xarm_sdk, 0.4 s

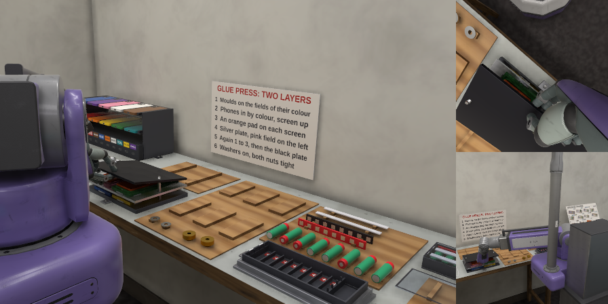R 461 425 894, 95 0 -31, -31 -1 -95, 1, tips 17 56 114, 23 72 123, 6 72 123, -8 28 64, -17 31 56. Base. Camera -128 -519 1237, 71 65 -27, 68 -73 2
arm.set_servo_cartesian([461.1, 425.3, 894.4, -107.9, -0.3, -90.0])
arm.set_gripper_position(5)
arm.move_thumb(17.3, 56.2, 114.3)
arm.move_index(23.1, 71.7, 122.7)
arm.move_middle(6.2, 71.9, 122.5)
arm.move_ring(-8.2, 28.3, 64.1)
arm.move_little(-17.3, 31.0, 56.2)
base.move(0.0, 0.0, 0.0)

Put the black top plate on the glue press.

arm.set_servo_cartesian([446.3, 425.1, 879.7, -119.1, -0.2, -90.1])
arm.set_gripper_position(0)
arm.move_thumb(17.2, 58.4, 113.8)
arm.move_index(22.8, 69.7, 122.6)
arm.move_middle(6.3, 69.2, 122.3)
arm.move_ring(-8.5, 28.3, 63.0)
arm.move_little(-16.7, 31.2, 56.9)
base.move(-0.1, 0.0, 0.0)
